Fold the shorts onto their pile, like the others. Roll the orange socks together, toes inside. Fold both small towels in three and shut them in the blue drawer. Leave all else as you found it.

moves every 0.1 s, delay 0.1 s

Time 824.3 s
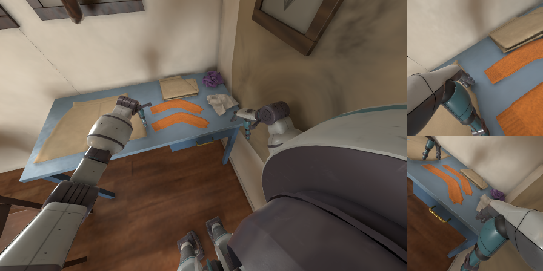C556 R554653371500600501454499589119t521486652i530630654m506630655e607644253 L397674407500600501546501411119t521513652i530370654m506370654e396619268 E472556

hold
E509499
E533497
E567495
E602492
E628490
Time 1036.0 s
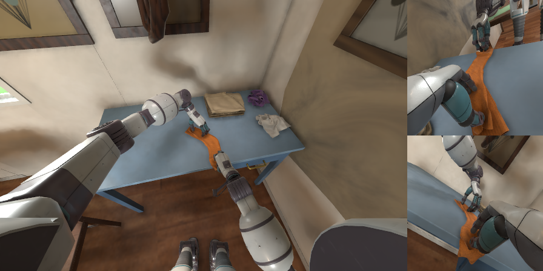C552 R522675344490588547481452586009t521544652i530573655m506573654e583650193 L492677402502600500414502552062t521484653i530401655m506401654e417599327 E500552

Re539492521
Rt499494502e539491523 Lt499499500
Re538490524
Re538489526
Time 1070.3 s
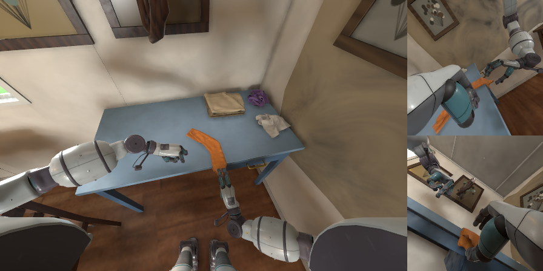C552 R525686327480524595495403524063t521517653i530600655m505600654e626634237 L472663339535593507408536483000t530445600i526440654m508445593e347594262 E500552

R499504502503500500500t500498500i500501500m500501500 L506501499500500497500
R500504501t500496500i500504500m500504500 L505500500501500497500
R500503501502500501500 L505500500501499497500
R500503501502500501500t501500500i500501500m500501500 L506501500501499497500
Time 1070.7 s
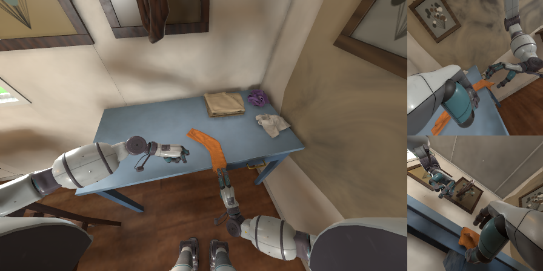C552 R525687327479521596495402521070t521513653i530603655m505603655e624636238 L475663339539592507410540483000t530445600i526440654m508445593e348596261 E500552

R499503502502500501500t501498500i500502500m500502500 L506501500
R499502502502500500500t500496500i500503500m500503500 L506501501500500497500
R500502503502500500500t500496500 L506500501500500497500
R500502502502500500500t500498500i500501500m500501500 L506501500500500497500
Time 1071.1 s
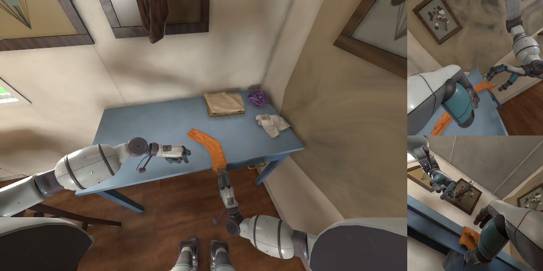C552 R525688328479518596496402518077t521510653i530607655m505607655e622637239 L477663339542590508411543483000t530445600i526440654m508445593e349598261 E500552

R500501503502501501500t500497500i500503500m501503500 L506500499501499497500
R499501503502501501500t500496500i500504500m501504500 L505501499501499497500
R499502503502500500500t500499500i500501500m500501500 L505501500501500497500
R499502503502500500500t500497500i499502500m500503500 L506501501501500497500
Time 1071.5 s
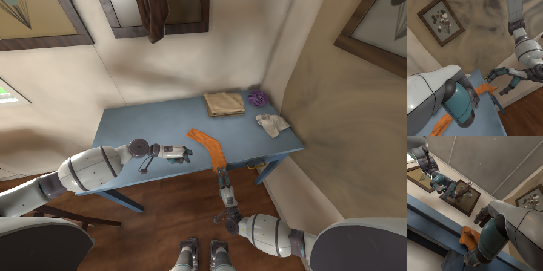C552 R525689329480515597497401515084t521506653i530610655m506610655e620638239 L479663339546588509413547482000t530445600i526440654m508445593e351601260 E500552

R500501504t500496500i499504500m500504500 L507501501500500497500
R500501504501500501500 L506501500500499497500
R500501504502500500500t500499500i500502500m500501500 L505500501501499497500
R499501503t500497500i500502500m500502500 L505501500
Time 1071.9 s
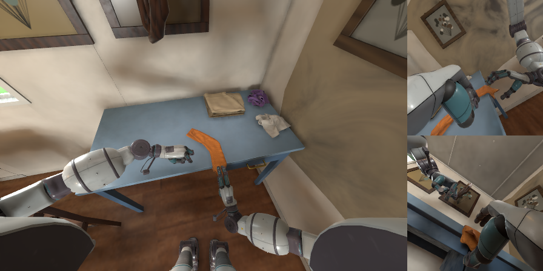C552 R524689331479513597498401513092t521502653i529614655m506614655e619639240 L482663339549586510415550483000t530445600i526440654m508445593e352604259 E500552

R499500503501500500500m500502500 L506501501501500498500
R499501504501500500500t500499500i500501500m500501500 L506501501501500497500
R499501504t500498500i500502500m500502500 L506502501500500497500e504507498
R499501504501500501500t500499500 L506502501500499497500e504506499
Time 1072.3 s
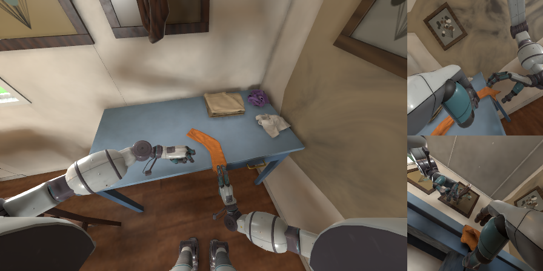C552 R524689332479511597498401511096t521499653i529616655m506616655e618640241 L484663340552585511417553483000t530445600i526440654m508445593e354607258 E500552

R499500505501500501500t500498500m500502500 L506501501501499497500e504506499
R499501506 L505501500
R499500506501500500500 L503500500500500498500
R499500505 L502500501
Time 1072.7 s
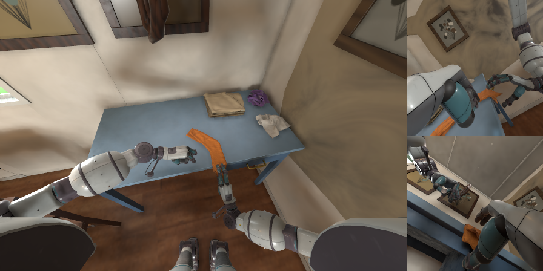C552 R524690334479510597498400509100t521498653i530617655m506618655e616640242 L487664340555583512419556483000t530445600i526440654m508445593e356609257 E500552

L502501500500500499500
hold
hold
hold
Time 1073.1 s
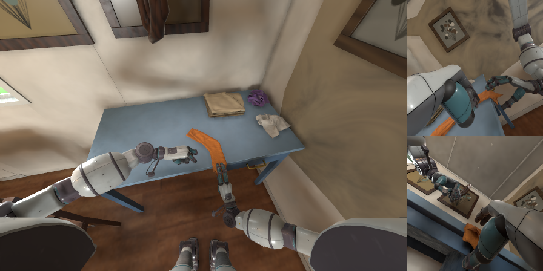C552 R523690335479509597498400509100t521497653i530617655m506618655e615641243 L488664340556582512420558483000t530445600i526440654m508445593e356610257 E500552

R501501500504500500500
R502502501510500502500
R501504502515500503500
R499504502515500503500
R499503502514500503500
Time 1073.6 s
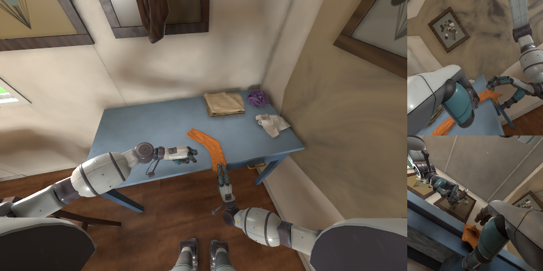C552 R524690335479500598500400500100t521497653i530618655m506618655e610643245 L487664340556582512420558483000t530445600i526440654m508445593e356610257 E500552

R500502502512500503500
R500502502510500502500
R499502502507501501500
R499499502504501501500t500501500
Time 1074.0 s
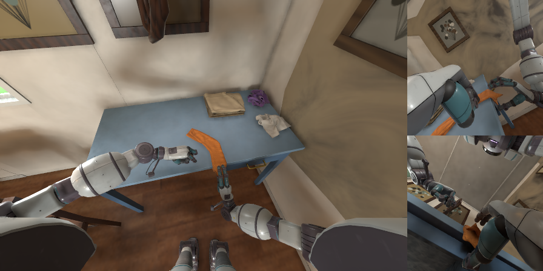C552 R524690336479479596504402480100t521497653i530618655m506618655e601647250 L487664340556582512420558483000t530445600i526440654m508445593e356610257 E500552

R499496502502500501500
R500495501502500500500i500501500
R500494501t500505501i500498500m500499500
R500494501t500502500i500500499
